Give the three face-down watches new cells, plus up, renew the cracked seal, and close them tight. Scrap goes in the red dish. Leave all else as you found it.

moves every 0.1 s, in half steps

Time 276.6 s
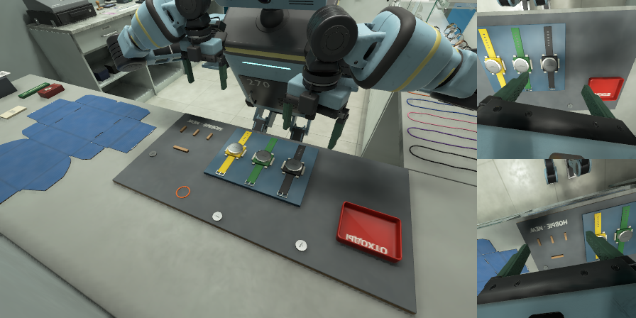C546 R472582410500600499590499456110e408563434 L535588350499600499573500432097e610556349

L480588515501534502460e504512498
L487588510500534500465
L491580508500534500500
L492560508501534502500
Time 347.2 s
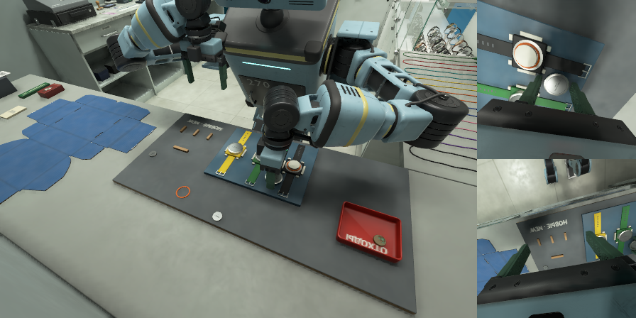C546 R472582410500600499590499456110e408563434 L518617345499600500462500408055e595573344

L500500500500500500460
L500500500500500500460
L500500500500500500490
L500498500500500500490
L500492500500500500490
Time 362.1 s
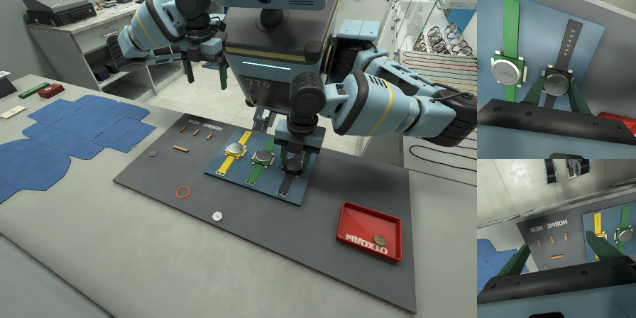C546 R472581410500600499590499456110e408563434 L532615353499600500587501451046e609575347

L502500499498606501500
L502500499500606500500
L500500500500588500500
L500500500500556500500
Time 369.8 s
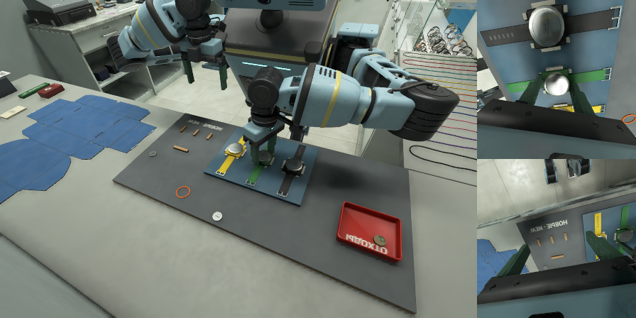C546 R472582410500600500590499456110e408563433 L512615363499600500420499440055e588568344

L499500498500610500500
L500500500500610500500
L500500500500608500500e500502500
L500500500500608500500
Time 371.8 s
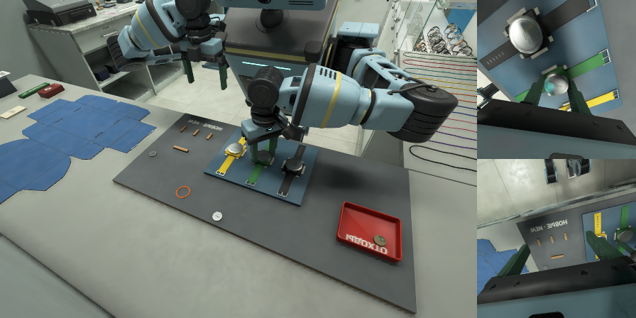C546 R472582410500600500590499456110e408563434 L512615363499600500413499452045e588569344

L500500500500400500500
L500500500500436500500
hold
hold
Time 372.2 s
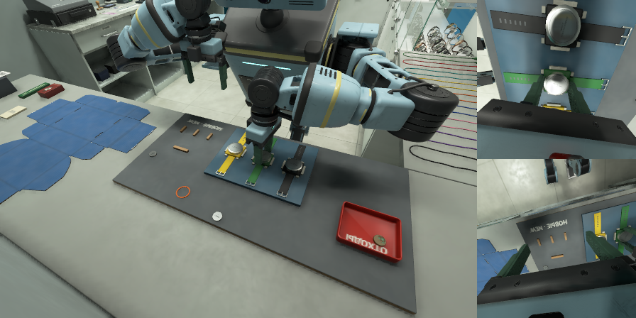C546 R472582410500600499590499456110e408563434 L512615363499600500446500416045e588568344

hold
L500500500500500500515
L500500500500500500509
Le498494501
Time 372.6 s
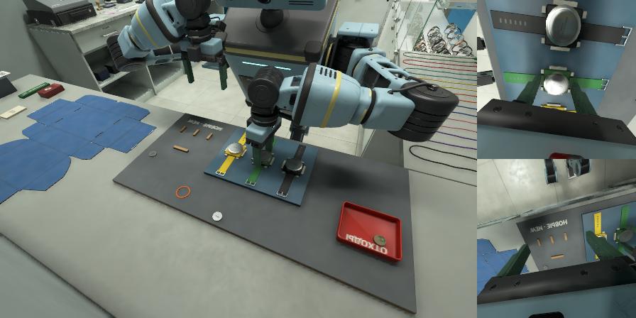C546 R472582410500600499590499456110e408563434 L512615363499600500446500416054e588568344

hold
L500500500500524500500
L500500500500568500500
L500500500500596500500
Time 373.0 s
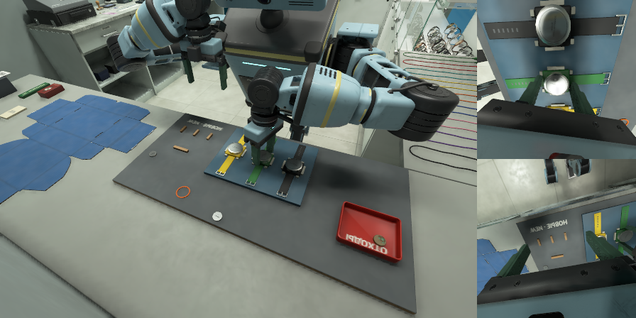C546 R472582410500600499590499456110e408563434 L512615363499600500427499432054e588568344

L500500500500604500500e500500500
L500500500500606500500
L500500500498606501500
L500502500500604500500
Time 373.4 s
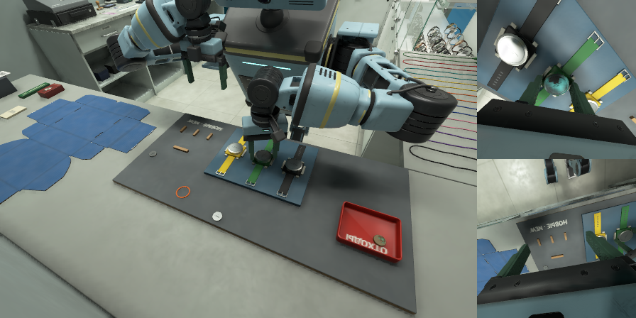C546 R472582410500600499590499456110e408563434 L512615363499600500400499505054e587569344

L500500500500604500500
L500500500500606500500
L500500500500606500500e500502500
L500500500500606500500
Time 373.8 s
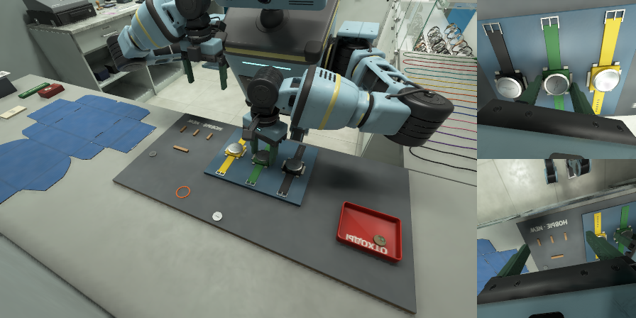C546 R472582410500600499590499456110e408563434 L512615363499600500435500576054e587571344

L500500500500606500500
L500500500500606500500
L499500498500604500500
L500500500500604500500e500500500
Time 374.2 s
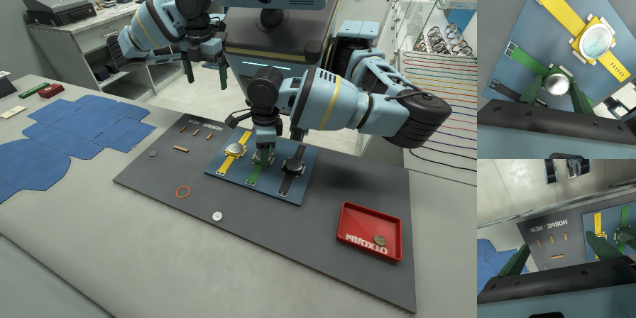C546 R472582410500600500590499456110e408563434 L512615363499600500510500600054e587573344

L500500500500606500500
L500500500500606500500
L500502500500606500500
L500500500500606500500
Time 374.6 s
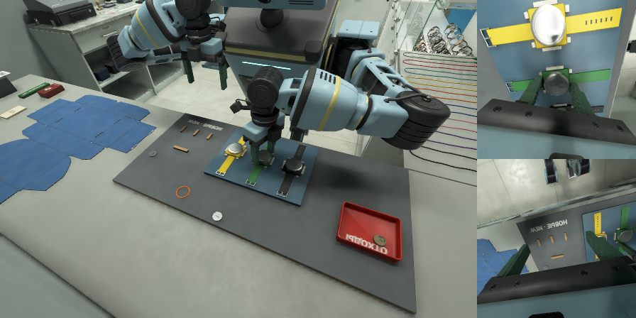C546 R472582410500600500590499456110e408563434 L512615363499600500579501562054e587574344

L500500500500604500500e500500500
L500500500502604499500
L500500500502606499500
L500500500500606500500
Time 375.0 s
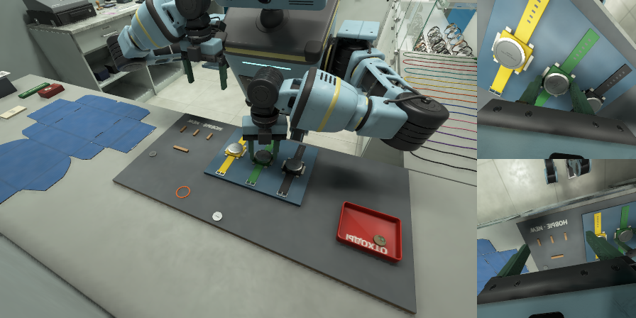C546 R472582410500600499590499456110e408563434 L512615363499600500599501486054e587575344

L500500500500606500500
L500500500500606500500e500498500
L500500500500604500500
L500500500500580500500
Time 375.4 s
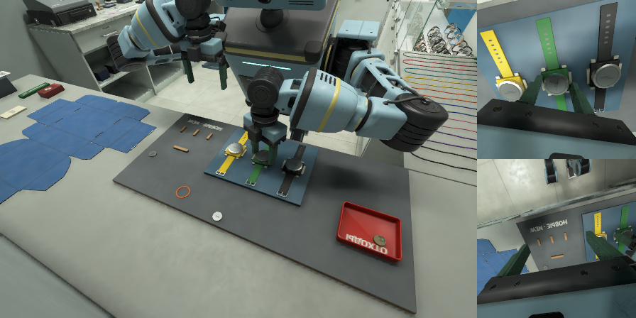C546 R472582410500600499590499456110e408563434 L512615363499600500558501419054e587575344

L500500500500540500500
L500500500
hold
L500500500500498500460
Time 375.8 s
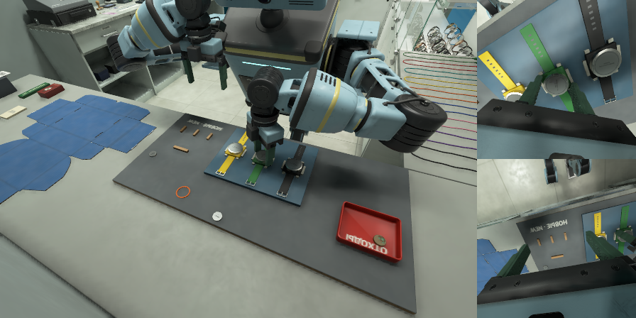C546 R472582410500600499590499456110e408563434 L512615363499600500543501410054e586575344

L500500500500498500460
L500500500500500500460
L500500500500500500490
L500500500500476500490
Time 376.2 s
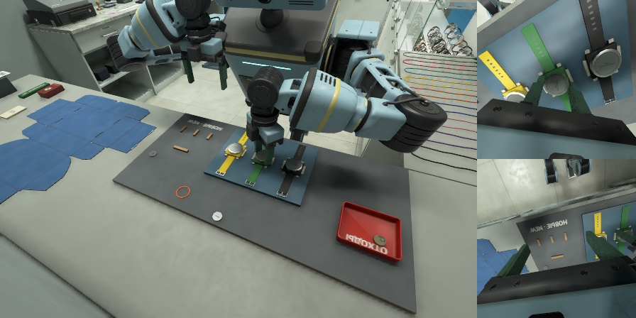C546 R472582410500600499590499456110e408563434 L512615363499600500543501410046e586575344

L500500500500434500490
L500500500500404500500
L500500500500394500500e500494500
L500500500500394500500
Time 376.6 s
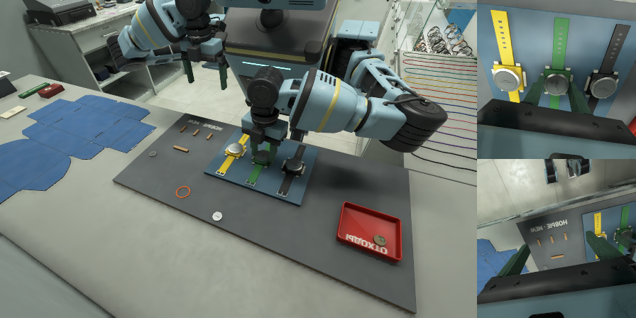C546 R472582410500600500590499456110e408563434 L512615363499600500589501454046e586575344

L500500500500394500500
L500500500500394500500
L500500500500396500500e504490500
L500500500500396500500
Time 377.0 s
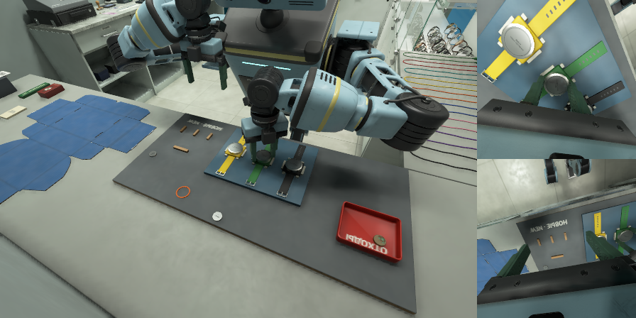C546 R472581410500600499590499456110e408563434 L512615363499600500595501532046e587574344

L500500500500394500500
L500500500500394500500
L500500500500394500500
L500500500500394500500e500492500
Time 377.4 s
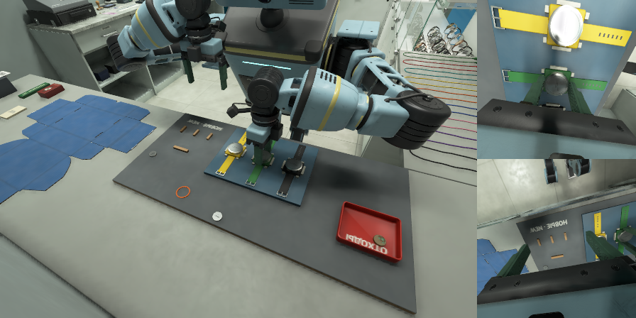C546 R472582410500600500590499456110e408563434 L512615363499600500542501591046e587573344

L500500500500394500500
L500500500500394500500
L500500500500396500500
L500500500500396500500e498492501
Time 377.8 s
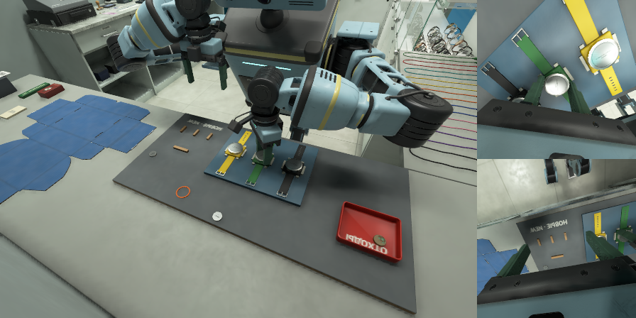C546 R472582410500600499590499456110e408563434 L512615363499600500464500593046e587572344

L500500500500394500500
L500500500500394500500
L500500500500394500500
L500500500500394500500e504488500
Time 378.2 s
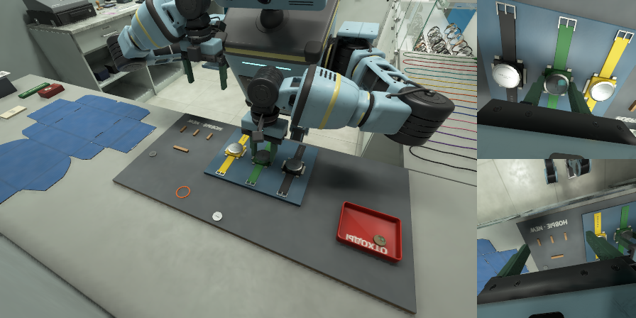C546 R472582410500600499590499456110e408563434 L512615363499600500408499538046e587571344

L499500498500394500500
L499500498500394500500
L500500500500394500500
L500500500500394500500
